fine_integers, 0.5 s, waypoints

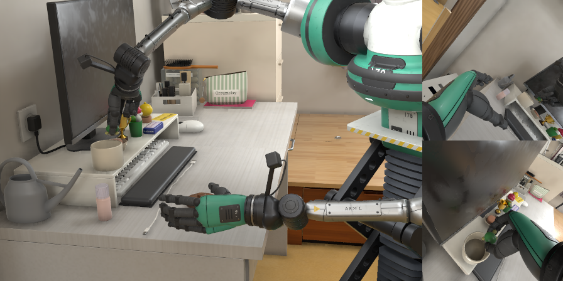R 570 -444 186, 21 -14 -97, -43 -90 3, 22, tips 15 27 124, 24 63 125, 7 66 125, -10 43 56, -22 42 51. L 547 -114 114, 4 -100 -7, -100 -4 0, 96, tips 15 12 123, 21 -106 124, 4 -106 125, -13 -107 122, -28 -104 102. Camera 1020 734 534, -51 -81 -30, -84 54 -4
56962,-44405,18560,29606,-6551,3649,2227,1545,2729,12378,2372,6308,12509,663,6604,12485,-1049,4305,5572,-2189,4159,5098,54727,-11409,11380,12926,-12427,12017,9600,1509,1201,12308,2107,-10569,12422,399,-10624,12529,-1252,-10687,12156,-2812,-10440,10220

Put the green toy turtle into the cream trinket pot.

59004,-42801,18636,29680,-6298,3658,738,1645,3729,12178,2272,5807,12409,563,6104,12385,-1071,4340,5549,-2114,4075,5183,54707,-11405,11394,12915,-12430,12016,9600,1509,1199,12309,2108,-10569,12422,399,-10623,12529,-1253,-10687,12156,-2814,-10440,10220
